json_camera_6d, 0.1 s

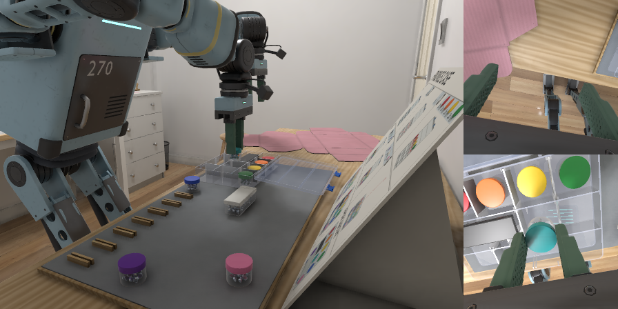R 8 -18 767, 1 96 27, -44 24 -87, 32. L 75 -173 1007, 6 97 24, -44 24 -87, 90. Base. Camera 265, 0 -97 -26
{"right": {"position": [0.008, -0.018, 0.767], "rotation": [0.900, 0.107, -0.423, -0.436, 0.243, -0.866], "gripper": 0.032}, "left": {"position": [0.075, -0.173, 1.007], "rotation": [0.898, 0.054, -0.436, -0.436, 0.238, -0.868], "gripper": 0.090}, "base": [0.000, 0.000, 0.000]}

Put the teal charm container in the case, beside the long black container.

{"right": {"position": [0.009, -0.014, 0.768], "rotation": [0.900, 0.107, -0.423, -0.436, 0.243, -0.866], "gripper": 0.022}, "left": {"position": [0.075, -0.173, 1.008], "rotation": [0.898, 0.055, -0.436, -0.436, 0.238, -0.868], "gripper": 0.090}, "base": [0.000, 0.000, 0.000]}
